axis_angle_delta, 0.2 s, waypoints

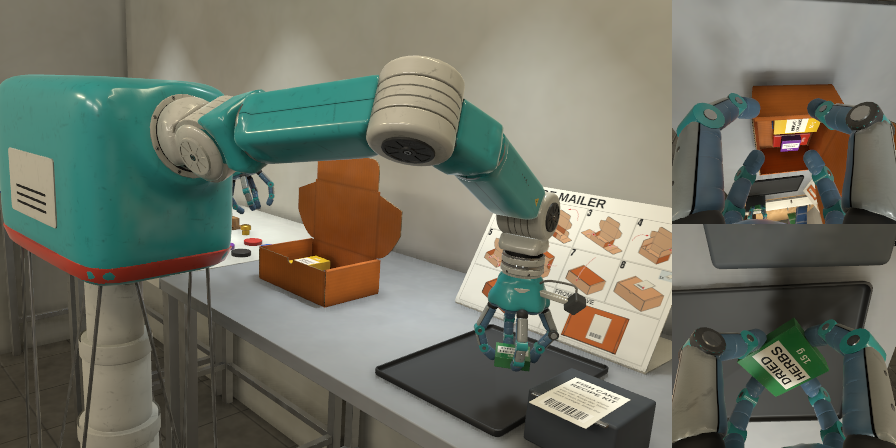R 328 -601 79, 0 0 -100, -62 79 0, 43, tips 0 -28 121, 31 0 122, 0 28 121, -30 0 122. L 454 183 166, 13 -34 -93, 73 66 -14, 56, tips 0 35 123, 35 0 123, 0 -35 123, -35 0 123. Base. Camera -454 -991 448, 70 68 -21, 71 -71 4

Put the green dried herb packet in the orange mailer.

right position: 1.4 9.4 1.6; rotation: 0.16 -0.14 0.98 0.3; gripper: 2.9; thumb: 0.0 2.9 -1.7; index: -4.3 0.0 -3.0; middle: 0.0 -3.9 -2.5; ring: 4.2 0.0 -2.8
left position: 0.0 0.0 0.0; rotation: 0.75 -0.40 0.53 0.3; gripper: 5.7; thumb: 0.0 0.0 0.1; index: 0.1 0.0 0.0; middle: 0.0 0.0 0.0; ring: 0.0 0.0 0.0
base: 0.0 0.0 0.0
